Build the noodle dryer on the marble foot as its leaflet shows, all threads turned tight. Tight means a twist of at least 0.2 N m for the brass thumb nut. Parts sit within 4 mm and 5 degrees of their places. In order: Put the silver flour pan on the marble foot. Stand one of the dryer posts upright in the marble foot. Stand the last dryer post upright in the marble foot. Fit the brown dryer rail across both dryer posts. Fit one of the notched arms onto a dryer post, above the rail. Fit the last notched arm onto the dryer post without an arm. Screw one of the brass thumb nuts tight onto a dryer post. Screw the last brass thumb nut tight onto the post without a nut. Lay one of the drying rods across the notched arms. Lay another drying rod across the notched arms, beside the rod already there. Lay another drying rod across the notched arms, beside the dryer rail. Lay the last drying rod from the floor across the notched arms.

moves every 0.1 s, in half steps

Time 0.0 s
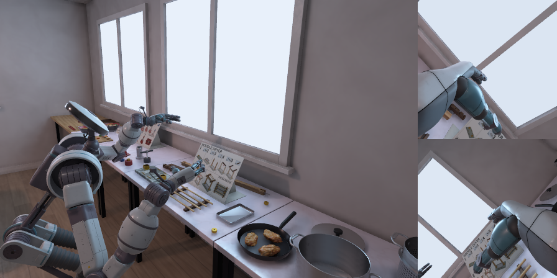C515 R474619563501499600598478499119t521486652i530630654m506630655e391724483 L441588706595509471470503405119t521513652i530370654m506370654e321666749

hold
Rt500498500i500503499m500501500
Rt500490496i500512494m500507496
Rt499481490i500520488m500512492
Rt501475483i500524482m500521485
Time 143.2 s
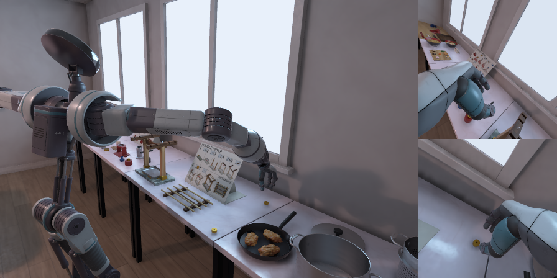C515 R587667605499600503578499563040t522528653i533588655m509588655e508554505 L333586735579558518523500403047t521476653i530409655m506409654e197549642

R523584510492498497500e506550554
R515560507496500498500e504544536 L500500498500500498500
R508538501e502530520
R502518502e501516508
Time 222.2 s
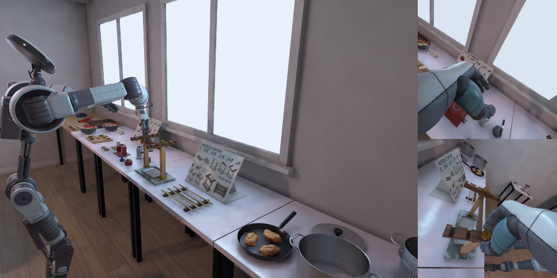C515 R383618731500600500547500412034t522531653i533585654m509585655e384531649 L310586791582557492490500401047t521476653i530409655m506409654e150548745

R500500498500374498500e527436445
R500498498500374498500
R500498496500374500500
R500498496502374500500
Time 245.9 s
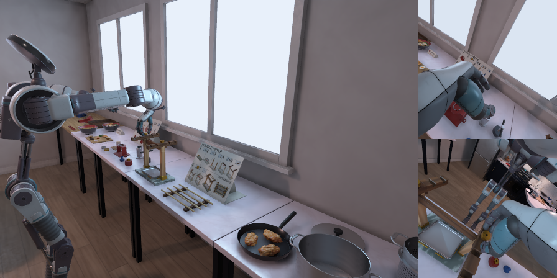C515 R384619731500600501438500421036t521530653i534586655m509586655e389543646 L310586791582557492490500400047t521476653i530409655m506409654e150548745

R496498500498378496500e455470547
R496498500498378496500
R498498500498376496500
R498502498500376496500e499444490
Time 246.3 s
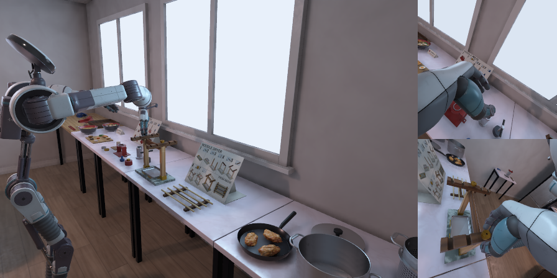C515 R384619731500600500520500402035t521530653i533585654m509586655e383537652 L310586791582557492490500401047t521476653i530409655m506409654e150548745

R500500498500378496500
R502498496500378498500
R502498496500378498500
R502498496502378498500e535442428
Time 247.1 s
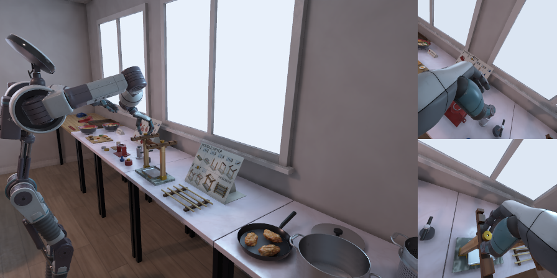C515 R384619730502600498594499534035t521530653i533585654m509586655e396518626 L310586790582557492490500401047t521476653i530409655m506409654e150548745

R504498496502392502500
R502498496502414502500
R500500498502444502500
R498500500502474502500
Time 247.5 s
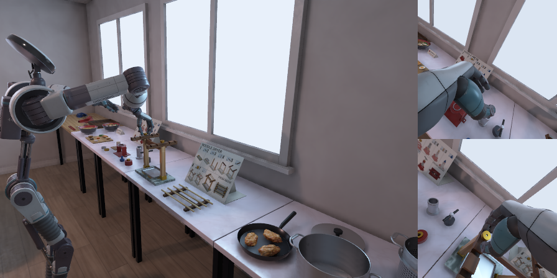C515 R384619730502600499564500577035t521530653i533585654m509586655e403518610 L310586790582557492490500401047t521476653i530409655m506409654e150548745

R498500502502492502500
hold
hold
Rt500503500i500498500m500496499
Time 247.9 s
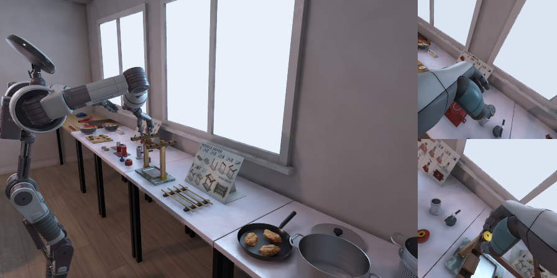C515 R384619730501600499563500577035t521530653i533585654m509586655e404518609 L310586791582557492490500400047t521476653i530409655m506409654e150548745

Rt500504500i500496500m500494499
Rt500504500m500495500
Rt500504500i500496500m500496500
Rt500503500i500496500m500496500
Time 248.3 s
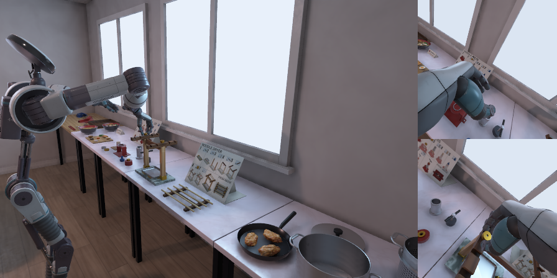C515 R384619730501600500563500577025t521535653i533581654m509580654e404518609 L310586790582557492490500400047t521476653i530409655m506409654e150548745

Rt500503500i500496500m500495500
Rt500503500i500496500m500495500
Rt500499500i500496500m500501500
Ri500496500
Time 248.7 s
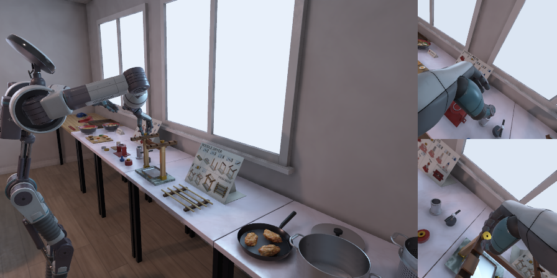C515 R384619730501600500563500577021t521535653i534577655m509577655e404518609 L310586790582557492490500400047t521476653i530409655m506409654e150548745

Rt500503499i500499500m500498499
Rt501511498i499498499m499494499
Rt501512498i499498499
R500500500500512500500t501509498
R500500498500534500500t501509498i500495499m500494498e487492529
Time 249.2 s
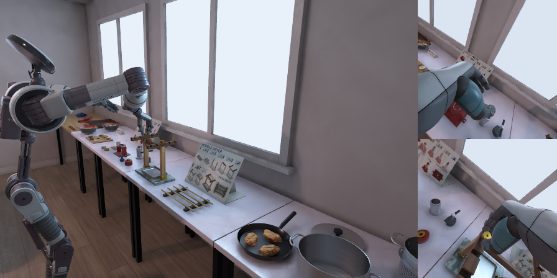C515 R384619730501600500565500576018t522538653i533577655m509576655e404518609 L310586790582557492490500400047t521476653i530409655m506409654e150548745

R498502500500564500500t501511497i499494498m500493497
R496502502500594500500
R494502505500614500500t501513496i499494498m500492497e451502608
R496500504498622498500t501515496i499493498
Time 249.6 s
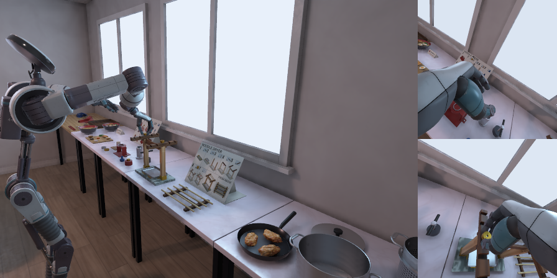C515 R384619730500600501596500526017t521538653i533576654m509576654e397518624 L310586790582557492490500400047t521476653i530409655m506409654e150548745

R496500504498622498500t501516496m499492497
R496500504498622498500
R498500502498622500500t502516495m499491496
R498500502498622500500e459550573
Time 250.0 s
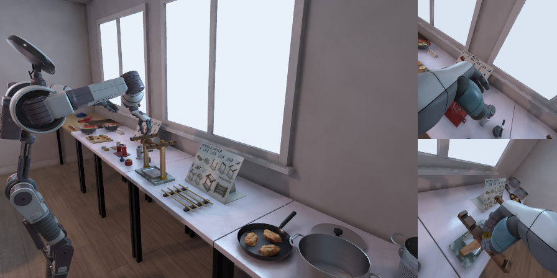C515 R383618731501600501583500444017t521538653i534576654m508576654e388525642 L310586791582557492490500400047t521476653i530409655m506409654e150548745

R500500502498622500500
R500500504498620500500
R502500502498620502500
R502500502500622502500
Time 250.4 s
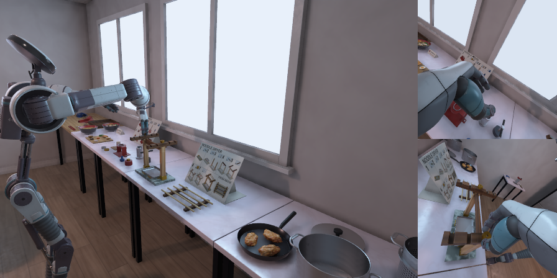C515 R383618731501600500513500401017t521538653i534576654m509576654e384536651 L310586791582557492490500400047t521476653i530409655m506409654e150548745

R504500500500622502500e510542497
R504500500500622502500
R504498500500622502500
R504500500502622502500
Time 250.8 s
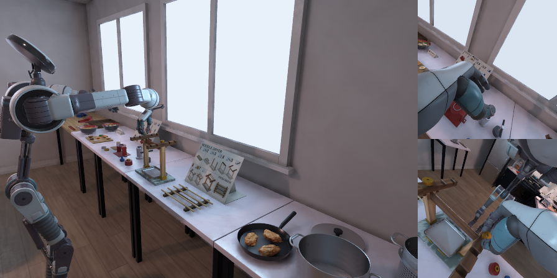C515 R384619731502600499434501425017t521538653i534576654m509576654e388543648 L310586791582557492490500400047t521476653i530409655m506409654e150548745

R506498497502622502500
R506498497502622502500e569490392
R504498496504622504500
R502498498504622502500
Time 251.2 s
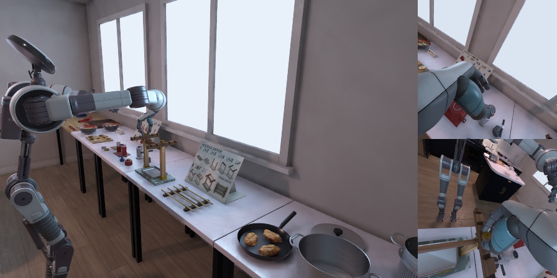C515 R384619731503600498400503500017t521538653i534576654m509576654e401542628 L310586790582557492490500401047t521476653i530409655m506409654e150548745

R502496498504608504500
R502496498504586504500e529458413
R502498500504556502500
R500496500504526502500
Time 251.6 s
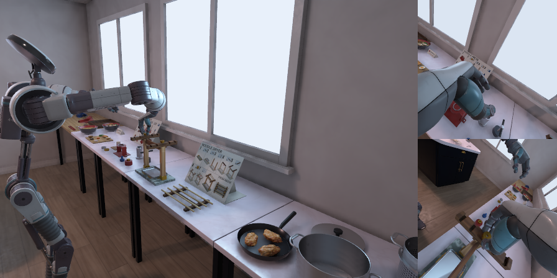C515 R385619730502600498418502558017t521538653i534576654m509576654e407534612 L310586790582557492490500401047t521476653i530409655m506409654e150548745

hold
hold
hold
hold
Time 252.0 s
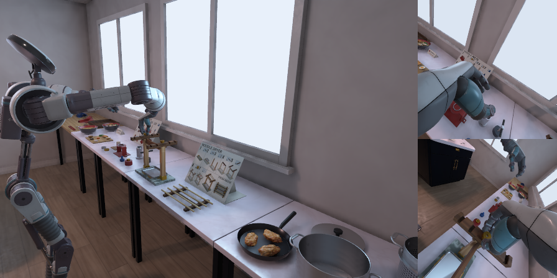C515 R384619730501600500420501560017t521538653i534576654m509576654e407534610 L310586791582557492490500401047t521476653i530409655m506409654e150548745

hold
R500496500
R500494502
hold
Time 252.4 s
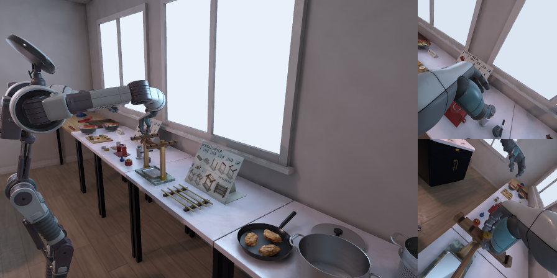C515 R385619730501600500420501560017t521538653i534576654m509576654e407534610 L310586790582557492490500400047t521476653i530409655m506409654e150548745

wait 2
Rt501508498i499496499m500495498
R500498498500494498500t500499500i500499500m500499500
R500498500500478500500i500501500m500501500
R500500500500456500500
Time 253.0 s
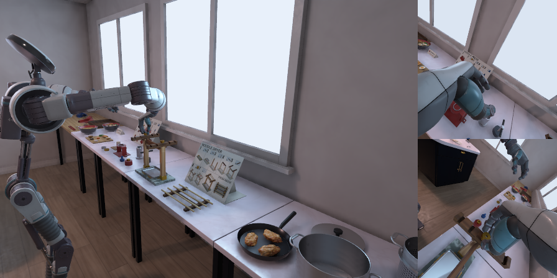C515 R385618730501600500414501552020t521536653i534577655m509576655e407535611 L310586790582557492490500400047t521476653i530409655m506409654e150548745

R498502502498424500500t500500499i500501500m500501500
R498502504498396498500t500499500i500501500m500502500
R497504506498380498500t500495500i500505500m500506500
R496502504498378498500t500494501i500508500m500508500
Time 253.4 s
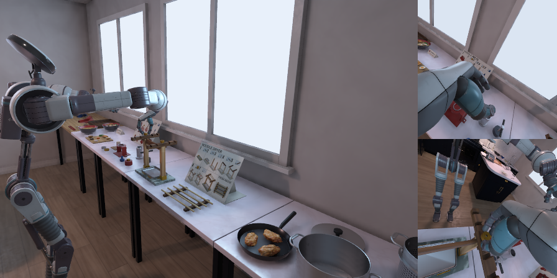C515 R385618731501600501400501493024t521535653i534579655m509579655e401543629 L310586790581557492490500400047t521476653i530409655m506409654e150548745

R494500503496378498500i500506500e426504616
R494500501496376496500t500498500
R496500500498376496500
R496502500498376496500
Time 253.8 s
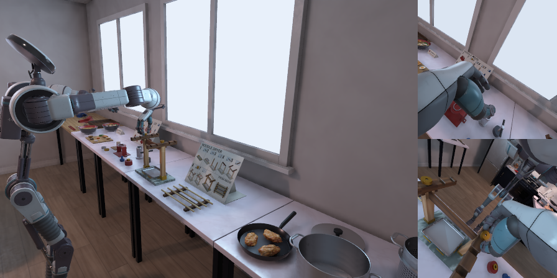C515 R384618731500600501450501414034t521531653i534585655m509585655e388543648 L310586790582557492490500400047t521476653i530409655m506409654e150548745

R498500500498378496500e458446539
R498500500498378496500e466424522
R498496498497378494500
R498502496498376496500
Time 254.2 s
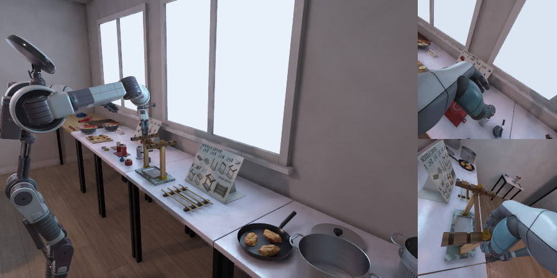C515 R383618731500600500532500405034t521531653i534585655m509585655e382532652 L310587791582557492490500401047t521476653i530409655m506409654e150548745

R500500496500376496500
R502498496500378498500
R502500496500378498500
R502500496500376500500
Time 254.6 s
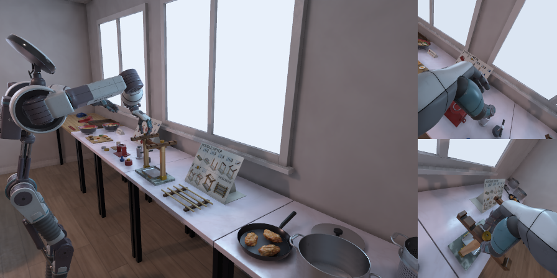C515 R384618731501600499593498463034t521531653i534585655m509585655e387521642 L310586790582557492490500401047t521476653i530409655m506409654e150548745

R502500496502376500500
R500498496502380500500
R499500494502402500500
R500500496502428502500
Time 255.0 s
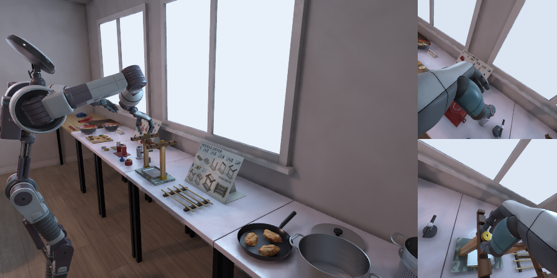C515 R384618730502600499593499537034t521531653i534585655m509585655e396516624 L310586790582557492490500401047t521476653i530409655m506409654e150548745

R500502498502460502500
hold
hold
hold
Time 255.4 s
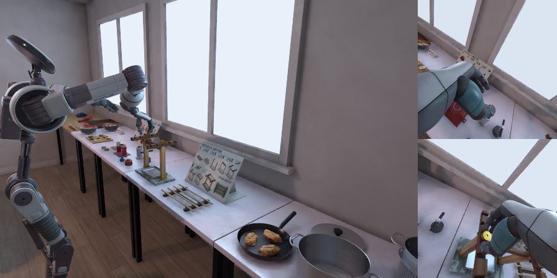C515 R384618730501600499588499547034t521531653i534585655m509585655e399516619 L310586791582557492490500400047t521476653i530409655m506409654e150548745

hold
hold
hold
R502502500
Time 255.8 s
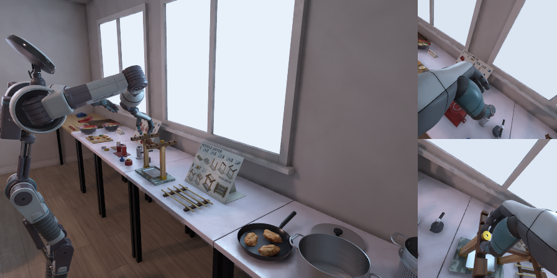C515 R384618730501600500588499547034t521531653i534585655m509585655e399516619 L310586790582557492490500400047t521476653i530409655m506409654e150548745

hold
R500502500
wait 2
Rt500504500i500496500m500496500
Rt500505500i500495500m500495500
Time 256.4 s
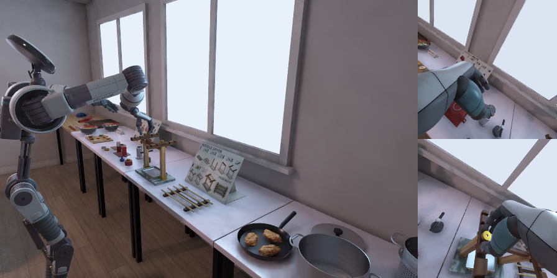C515 R384619730501600500588499547033t521531653i534584655m509585655e399517619 L310586790582557492490500400047t521476653i530409655m506409654e150548745

Ri500495500m500495500
Rt500504500i500494500m500495500
Rt500503500i500494500m500495500
Rt500503500i500494500m500495500
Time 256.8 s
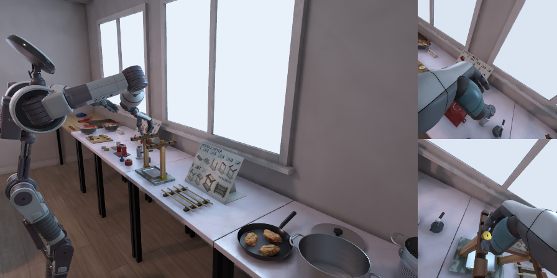C515 R384619730501600500588499547021t521536653i534578655m509578655e399517619 L310586790582557492490500400047t521476653i530409655m506409654e150548745

Rt500499500i500499500m500495500
Rt500503499i499497499m500499499
Rt501510497i499495498m500497498
Rt502517496i499492498m500495497
R500500500500512500500t501513497i499494498m500495498
